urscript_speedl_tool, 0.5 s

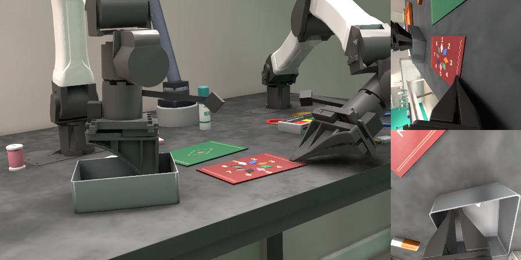R -73 220 714, -7 100 -2, 11 -2 -99, 11. L 155 226 810, -75 57 -33, 52 82 23, 0. Camera 236, -1 21 98, 100 5 0

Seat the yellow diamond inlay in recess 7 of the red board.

speedl(in_tool([-0.019, 0.006, -0.062, 0.00, -0.07, -0.27]), a=5) # right
rq_move(228) # right
speedl(in_tool([0.000, 0.000, 0.000, 0.00, 0.00, -0.01]), a=5) # left
rq_move(255) # left
